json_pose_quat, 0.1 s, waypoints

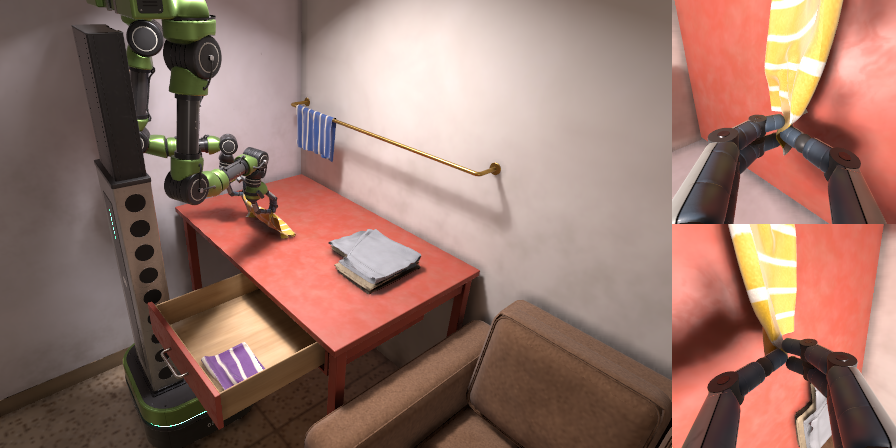R 372 -97 921, 52 3 -85, 85 2 52, 0, tips 0 -5 142, 12 6 144, -12 9 145. L 366 132 907, 50 3 -86, -86 -6 -51, 0, tips 0 5 141, 12 -8 144, -12 -9 144. Base. Camera -394 -1556 1747, 53 70 -47, 81 -58 4
{"right": {"position": [0.372, -0.097, 0.921], "rotation": [0.182, 0.670, 0.691, 0.201], "gripper": 0.000, "thumb": [0.000, -0.005, 0.142], "index": [0.012, 0.006, 0.144], "middle": [-0.012, 0.009, 0.145]}, "left": {"position": [0.366, 0.132, 0.907], "rotation": [0.191, -0.706, 0.658, -0.179], "gripper": 0.000, "thumb": [0.000, 0.005, 0.141], "index": [0.012, -0.008, 0.144], "middle": [-0.012, -0.009, 0.144]}, "base": [0.000, 0.000, 0.000]}

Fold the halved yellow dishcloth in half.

{"right": {"position": [0.344, -0.102, 0.901], "thumb": [0.000, 0.010, 0.134], "index": [0.012, -0.006, 0.138], "middle": [-0.012, -0.006, 0.139]}, "left": {"position": [0.338, 0.128, 0.887], "rotation": [0.191, -0.706, 0.658, -0.180], "thumb": [0.000, -0.009, 0.134], "index": [0.012, 0.004, 0.139], "middle": [-0.012, 0.004, 0.138]}, "base": [0.000, 0.001, -0.001]}
